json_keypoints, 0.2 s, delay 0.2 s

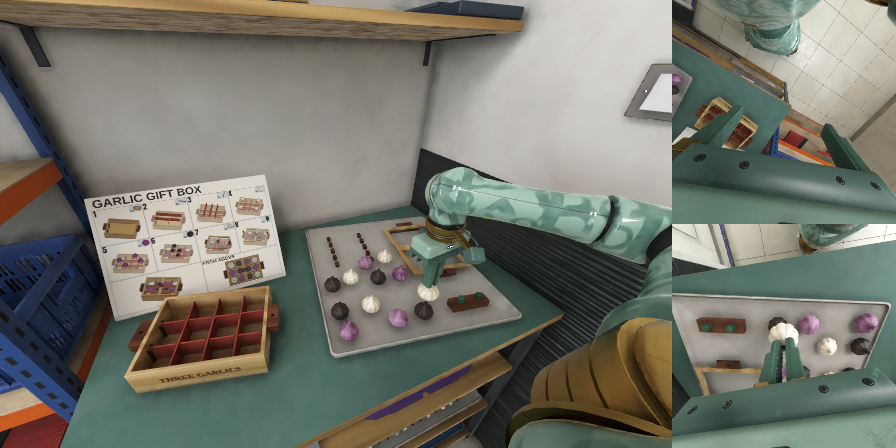R 339 -478 138, 0 0 -100, 22 98 0, 7. L 310 155 417, 0 0 -100, 0 100 0, 110. Base. Head -40 32. Camera 159 -58 534, 65 -55 -53, -65 -76 0
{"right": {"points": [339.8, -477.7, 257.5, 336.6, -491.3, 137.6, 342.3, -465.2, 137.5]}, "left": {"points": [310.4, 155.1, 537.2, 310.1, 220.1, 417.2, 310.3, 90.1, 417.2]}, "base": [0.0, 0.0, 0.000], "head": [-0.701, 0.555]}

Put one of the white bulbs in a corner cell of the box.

{"right": {"points": [385.3, -386.8, 259.4, 384.3, -397.2, 139.4, 386.1, -377.3, 139.4]}, "left": {"points": [310.7, 155.2, 537.0, 310.4, 220.1, 417.0, 310.5, 90.1, 417.1]}, "base": [0.0, 0.1, 0.000]}
